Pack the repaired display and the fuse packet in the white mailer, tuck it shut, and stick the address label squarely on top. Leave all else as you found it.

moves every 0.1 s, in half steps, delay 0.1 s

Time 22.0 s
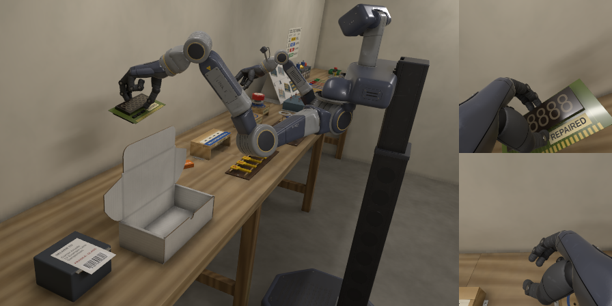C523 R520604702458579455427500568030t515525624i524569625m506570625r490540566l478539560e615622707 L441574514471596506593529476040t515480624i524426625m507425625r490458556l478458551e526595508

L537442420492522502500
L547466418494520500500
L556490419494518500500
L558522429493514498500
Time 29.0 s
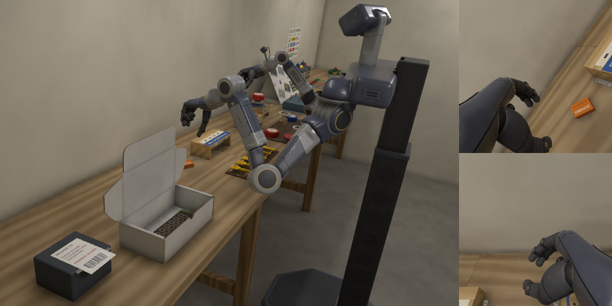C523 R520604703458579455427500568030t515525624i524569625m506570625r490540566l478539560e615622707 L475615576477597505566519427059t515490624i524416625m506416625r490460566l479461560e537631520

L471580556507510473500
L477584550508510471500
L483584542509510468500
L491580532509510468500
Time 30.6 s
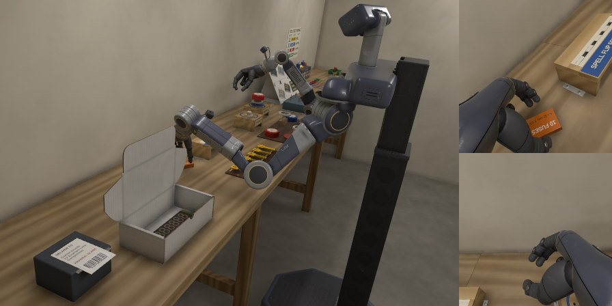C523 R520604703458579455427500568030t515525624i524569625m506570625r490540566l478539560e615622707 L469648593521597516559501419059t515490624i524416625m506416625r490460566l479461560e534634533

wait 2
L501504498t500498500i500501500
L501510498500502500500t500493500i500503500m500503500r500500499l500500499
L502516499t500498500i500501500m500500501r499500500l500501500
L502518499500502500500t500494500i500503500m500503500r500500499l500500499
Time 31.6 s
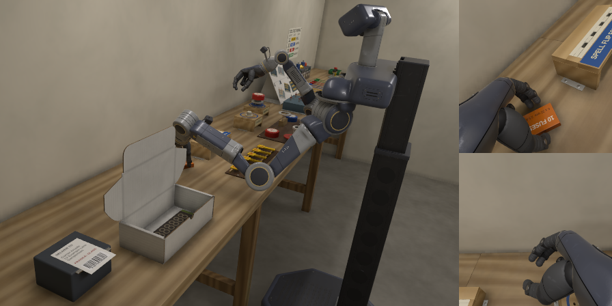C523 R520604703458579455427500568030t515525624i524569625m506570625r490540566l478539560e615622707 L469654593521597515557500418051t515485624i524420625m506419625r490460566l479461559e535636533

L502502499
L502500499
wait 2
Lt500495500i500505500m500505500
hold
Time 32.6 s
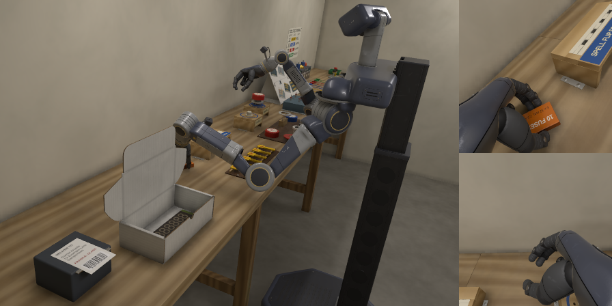C523 R520604703458579455427500568030t515525624i524569625m506570625r490540566l478539560e615622707 L469655593521597515557500418042t515482624i524426625m506425625r490460566l478461560e536636534

Lt500501500i500501500m500505500
hold
Lt500496500i499503500m500501500r500500499l501500499
Lt501489498i499505499m500501499r500500497l501500498
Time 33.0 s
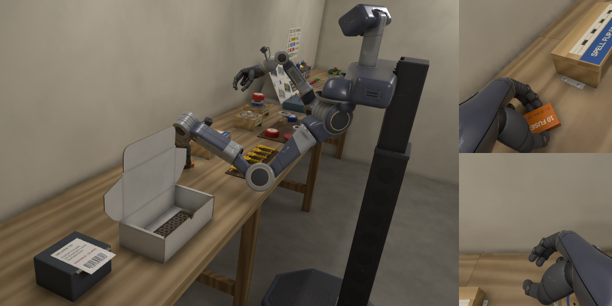C523 R520604703458579455427500568030t515525624i524569625m506570625r490540566l478539560e615622707 L469655593521597515557500418039t515482624i524428626m506430625r490460566l478461560e536636534

L502498499t501488498l501500497
L502494499i500506499m500503499r500500497
L502486499m500505499r500500497l501500497
L502476499r500500497
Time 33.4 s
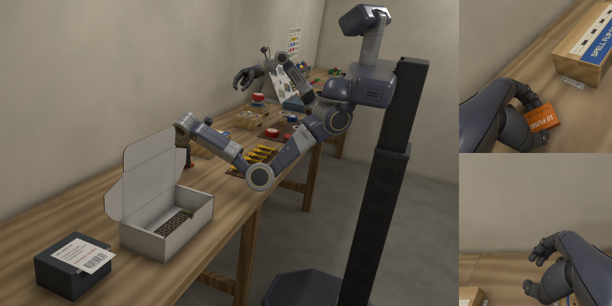C523 R520604703458579455427500568030t515525624i524569625m506570625r490540566l478539560e615622707 L469655593521597515557500418036t515479624i524429626m506428625r490460563l479461557e535636534

L507462494r500500497l500500498
L511450486m500504499r500500497l500500498
L523444470
L536444452r500499497l500499498
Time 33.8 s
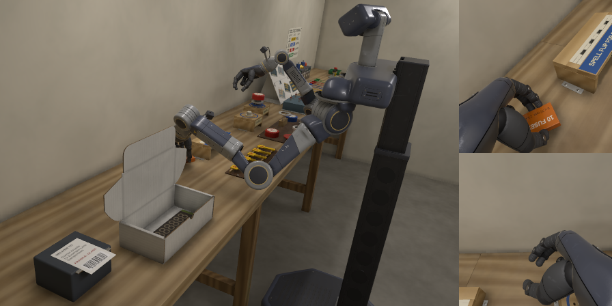C523 R520604703458579455427500568030t515525624i524569625m506570625r490540566l478539560e615622707 L470647592521597515557500418036t515480624i524429626m507429625r490460560l479461555e534634533

L545450433501500502500
L549458419500500506500
L548466415500498513500r500499499l500499499
L545474420499496519500
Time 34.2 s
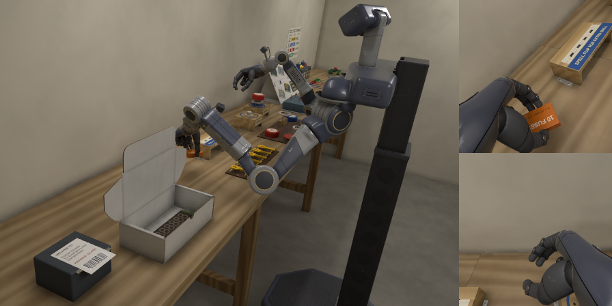C523 R520604703458579455427500568030t515525624i524569625m506570625r490540566l478539560e615622707 L479636578518597515558502418036t515480624i524429626m507429625r490459557l479460553e538636526

L538480424501492525500
L534482425501490531500r499499499l500499499
L531484422501490533500
L530484416501490533500e563530486
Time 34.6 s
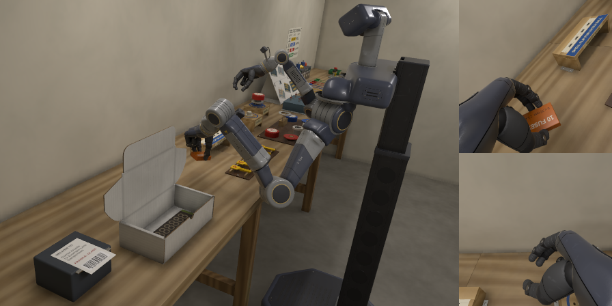C523 R520604702458579455427500568030t515525624i524569625m506570625r490540566l478539560e615622707 L486631561498599516561514422036t515480624i524429626m507429625r490459557l478459552e549642521

L526484409503488530500e559526489
L521486400505488526500e550522494
L515488396506488521500e537512491
L511490395506486513500
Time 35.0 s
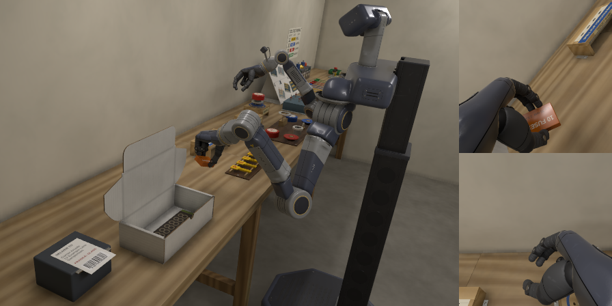C523 R520604702458579455427500568030t515525624i524569625m506570625r490540566l478539560e615622707 L491628542474595518562530428036t515480624i524429626m507429625r490458556l478458551e562648519

L503490395508486506500
L496492393508486498500
L488494393505486490500
L480496395506486484500
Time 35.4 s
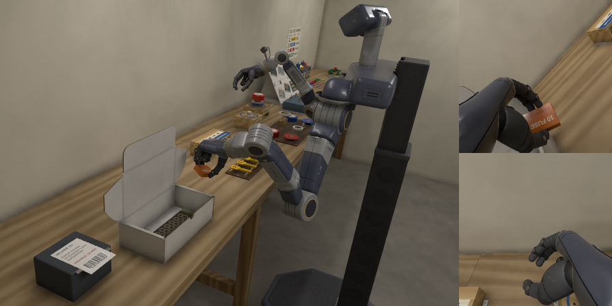C523 R520604703458579455427500568030t515525624i524569625m506570625r490540566l478539560e615622707 L491626518467592520568538437036t515480624i524429626m507429625r490458556l478458551e565647514

L473500400506486477500
L467502408507486473500
L464506419506486469500e470434448
L460512433503486466500
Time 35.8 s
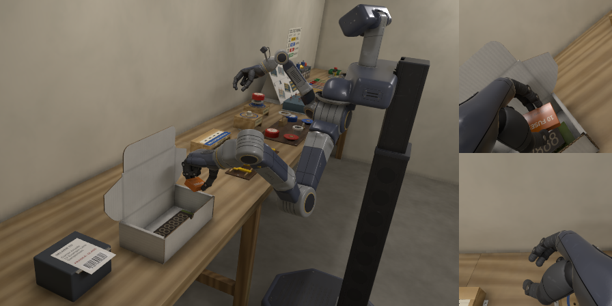C523 R520604702458579455427500568030t515525624i524569625m506570625r490540566l478539560e615622707 L485626496480595522579529446036t515480624i524429626m507429625r490458556l478458551e559636502

L459518445501488466500
L460522464501490468500
L469524480500492473500
L481518493499494482500
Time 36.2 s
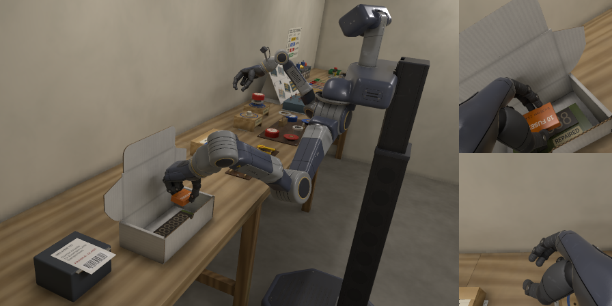C523 R520604702458579455427500568030t515525624i524569625m506570625r490540566l478539560e615622707 L477630484503597524588509454036t515480624i524429626m507429625r490458556l478458551e551621495

L491510498497496490500
L498502501
L502500501
hold
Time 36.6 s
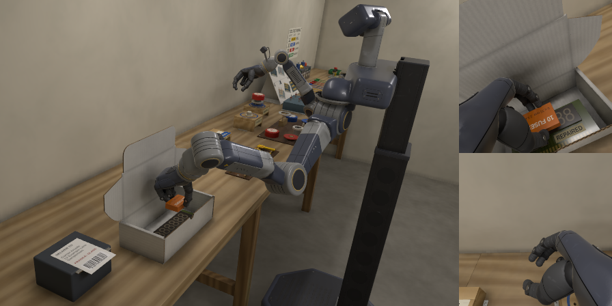C523 R520604702458579455427500568030t515525624i524569625m506570625r490540566l478539560e615622707 L474633482511597524590500457036t515480624i524429626m507429625r490458556l478458551e548617494

hold
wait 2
L503498503
hold
hold
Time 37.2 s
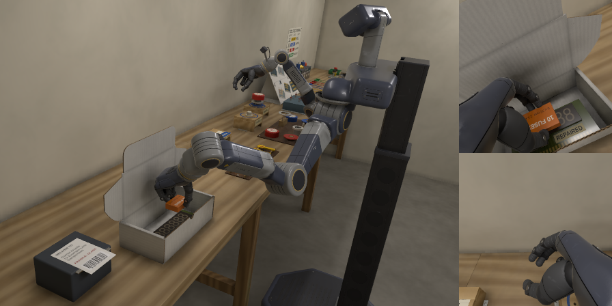C523 R520604702458579455427500568030t515525624i524569625m506570625r490540566l478539560e615622707 L474634483511597523590500457036t515480624i524429626m507429625r490458556l478458551e548617495

L502496501
hold
L501498502
L499502502
L495510506
L492522507
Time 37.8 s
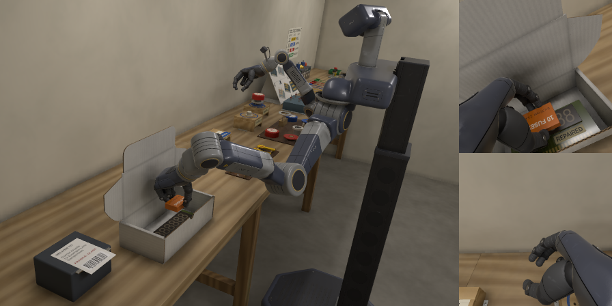C523 R520604702458579455427500568030t515525624i524569625m506570625r490540566l478539560e615622707 L474634483511597523590500457036t515480624i524429626m507429625r490458556l478458551e548617495

L492534507499500498500
L493544506
L499548504
L502544501
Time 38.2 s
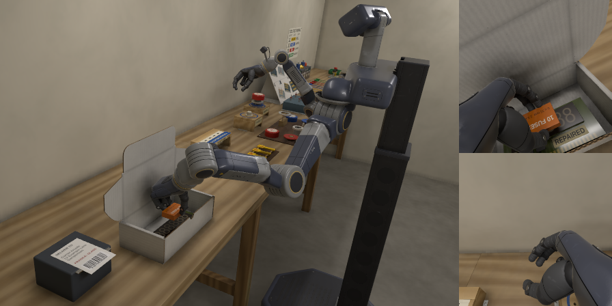C523 R520604702458579455427500568030t515525624i524569625m506570625r490540566l478539560e615622707 L472643484512596523590499457036t515480624i524429626m507429625r490458556l478458551e547620497

L502534499t501493499i499505499m499503499r500499500
L502520499t500498500i500502500m500501500
L502510501t500501500i500499500m500499500r500501500
L502504501t500502500i500498500m500498500r500501500
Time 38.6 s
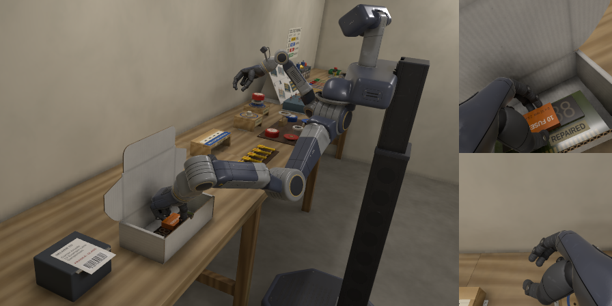C523 R520604702458579455427500568030t515525624i524569625m506570625r490540566l478539560e615622707 L472649484512596523590499457037t515481624i524429626m506429625r490457556l478458551e548623498

L502502501t500503500i500496500m500496500
Lt500504500i500495500m500495500
Lt500504500i500493500m500494500r500500503l501502504
Lt500502500r500501503l500501503
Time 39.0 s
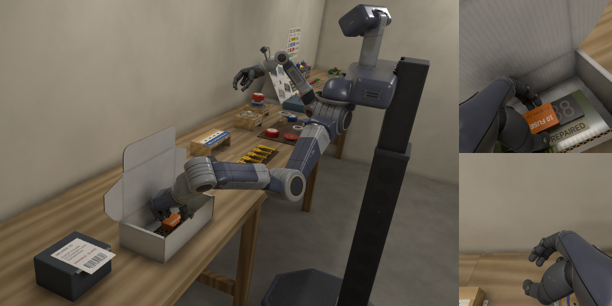C523 R520604702458579455427500568030t515525624i524569625m506570625r490540566l478539560e615622707 L472650484512597523590499457045t515484624i524425626m507424625r490459556l478458551e549623498

Li500498500r500501507l501502506
Ll500500503
L502492501l500500503
L502484499r500500502l500500502
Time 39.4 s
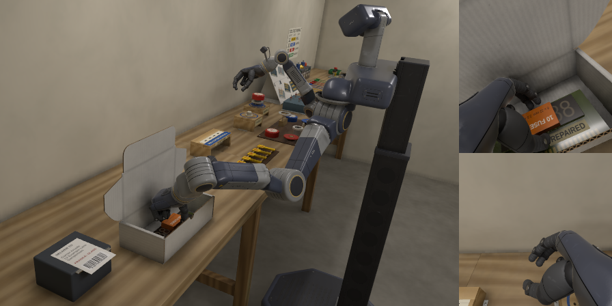C523 R520604702458579455427500568030t515525624i524569625m506570625r490540566l478539560e615622707 L472650484512597523590499457050t515486624i524421626m506421625r490460563l478460557e549623498

L504466499r500500502
L507450502501500502500r500500502
L515434508502500506500l501500501
L526424517505498511500t500496500i499506499m500504500r500500501l501501501e516504491
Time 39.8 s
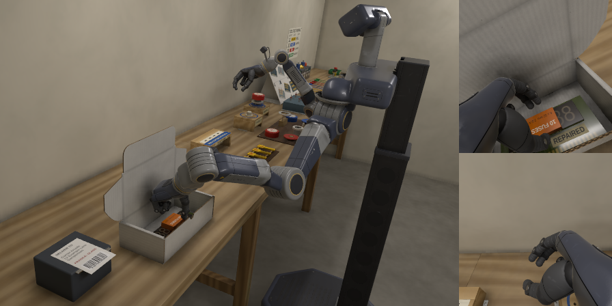C523 R520604702458579455427500568030t515525624i524569625m506570625r490540566l478539560e615622707 L472642485511597524590501457050t515486624i524421626m506421625r490460565l478460558e548622497

L538426537509496518500t500495500m500505500
L544432558511494522500t500495500i500506500m500505500
L544440573511494522500t500496500i500504500m500505500
L539446584511496522500t500496500i500504500m500505500
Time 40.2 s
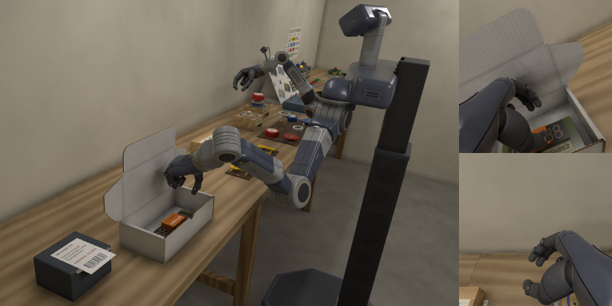C523 R520604702458579455427500568030t515525624i524569625m506570625r490540566l478539560e615622707 L479626494496596529590516460040t515481624i524428625m506426625r490460566l479461559e553627498

L531450591510498520500t500496500
L523450593511498518500t501500500i500501500m500501500
L513452594511500516500t500496499i500503499m500502499r500500499l500500499
L507454594510500512500t500498500i501500500m500501500r500500501l500499500e492514523
